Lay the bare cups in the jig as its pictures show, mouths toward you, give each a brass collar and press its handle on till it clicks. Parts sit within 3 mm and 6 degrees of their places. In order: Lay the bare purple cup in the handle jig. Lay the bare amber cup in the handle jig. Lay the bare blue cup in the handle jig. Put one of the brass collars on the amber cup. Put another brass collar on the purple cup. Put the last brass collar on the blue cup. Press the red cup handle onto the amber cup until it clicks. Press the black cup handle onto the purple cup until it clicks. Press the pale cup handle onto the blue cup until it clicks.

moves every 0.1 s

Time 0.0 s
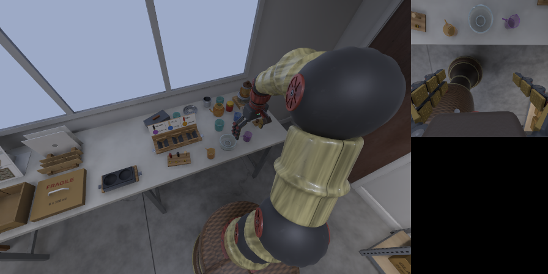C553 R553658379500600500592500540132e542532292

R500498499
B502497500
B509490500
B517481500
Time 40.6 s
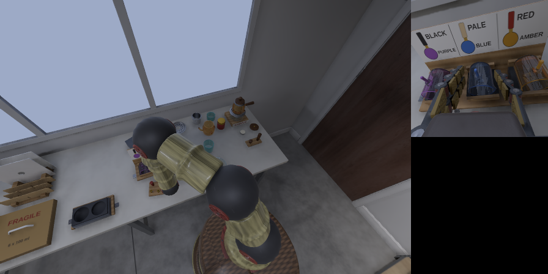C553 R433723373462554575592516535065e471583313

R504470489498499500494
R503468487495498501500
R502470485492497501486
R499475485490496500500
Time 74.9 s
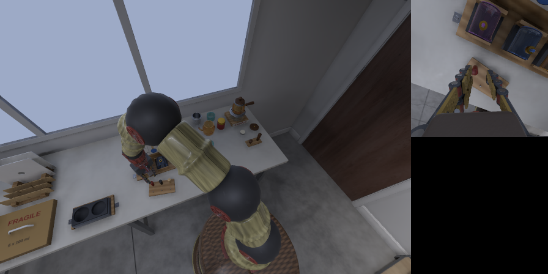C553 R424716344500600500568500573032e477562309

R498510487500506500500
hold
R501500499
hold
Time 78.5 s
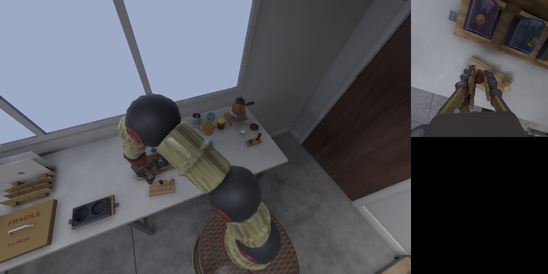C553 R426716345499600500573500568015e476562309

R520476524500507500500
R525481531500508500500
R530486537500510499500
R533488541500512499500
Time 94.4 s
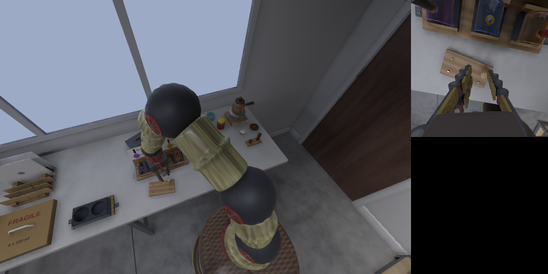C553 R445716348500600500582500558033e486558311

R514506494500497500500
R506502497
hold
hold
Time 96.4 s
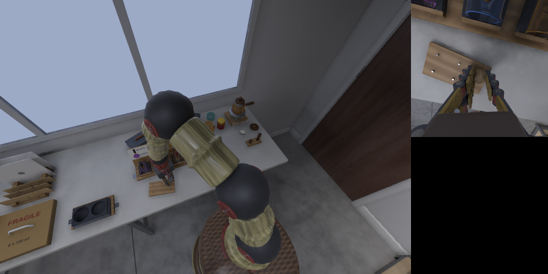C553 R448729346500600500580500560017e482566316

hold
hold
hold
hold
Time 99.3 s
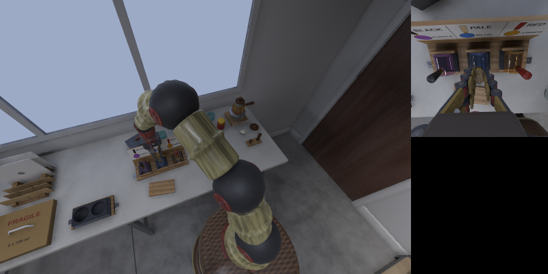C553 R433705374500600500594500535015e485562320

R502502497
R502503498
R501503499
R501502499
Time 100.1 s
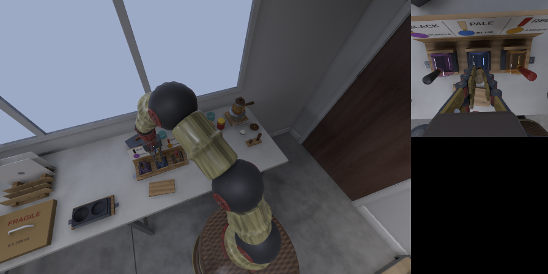C553 R433709373500600500594500535015e484564321

R501503499
R501503499
R501503499
R501498500
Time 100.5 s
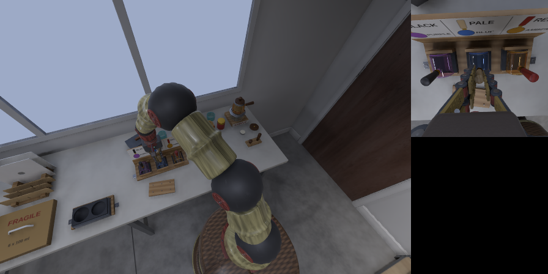C553 R433710373500600500594500535015e484565321

hold
hold
R502498499
hold
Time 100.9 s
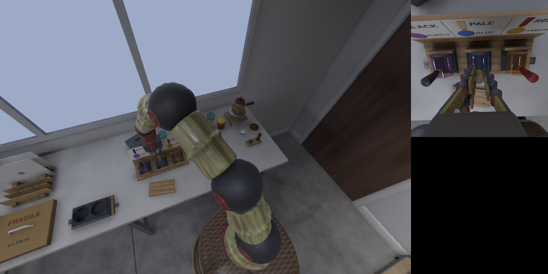C553 R433710373500600500594500535015e484564321

hold
R501498499500500500517
hold
hold
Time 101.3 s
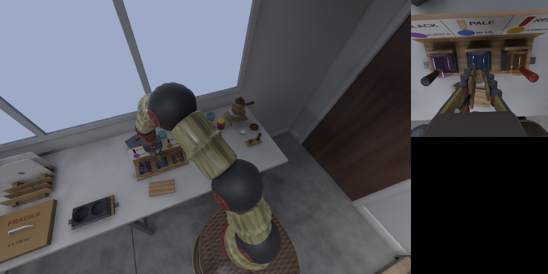C553 R433710373500600500594500535016e484564321

hold
hold
hold
hold
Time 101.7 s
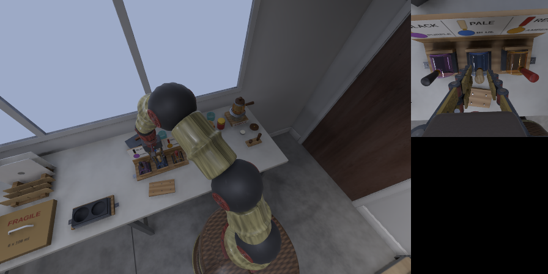C553 R433710373500600500594500535032e484564321

R502494499
R502489499500500500504
R502479500
R502470500500500500528
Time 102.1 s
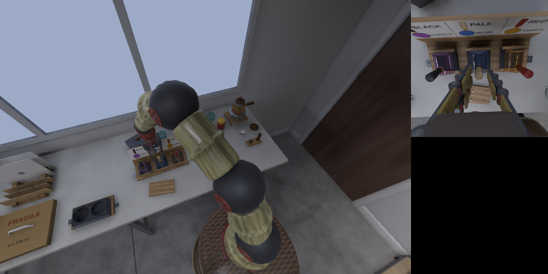C553 R433705373500600500594500535032e485562320

R501461500
R501456499500500500540
R501453499499500500540
R501453500499500500536
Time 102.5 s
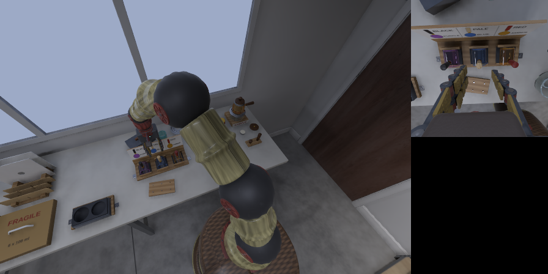C553 R433686373500600500593500536057e491553314

R501460500
R501471500
R501483500
R501492500
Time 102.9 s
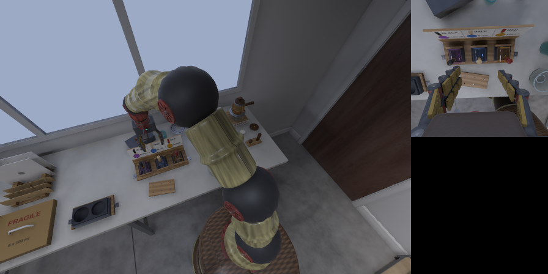C553 R433676373500600500593500536080e495549310

hold
hold
hold
hold
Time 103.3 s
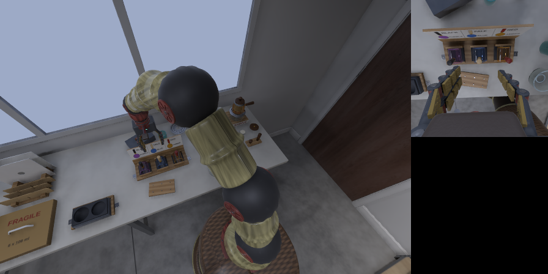C553 R433676373500600500593500535080e495549310

hold
hold
hold
hold
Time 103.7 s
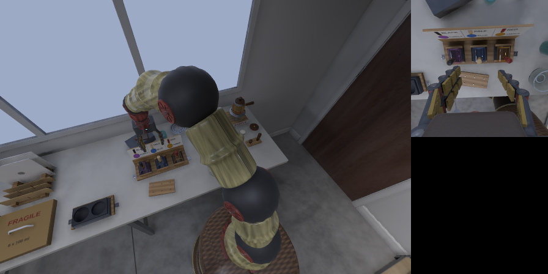C553 R433676373500600500593500535080e495549310

done
